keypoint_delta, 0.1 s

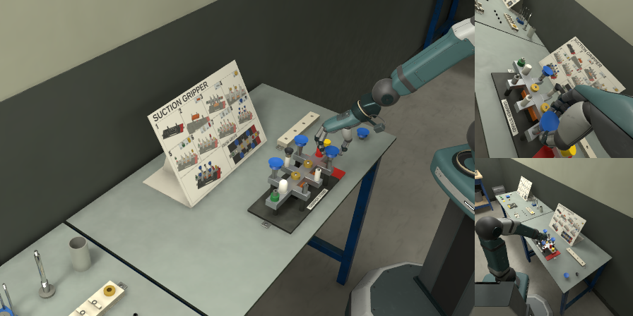R 324 939 1241, -1 100 -1, -99 -1 17, 33, tips 15 21 124, 24 69 125, 6 69 125. Base. Camera 1906, 3 62 78, 100 -5 0

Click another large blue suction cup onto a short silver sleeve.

R500503500486500502514500497t502522494i498488497m500489496 B500500500
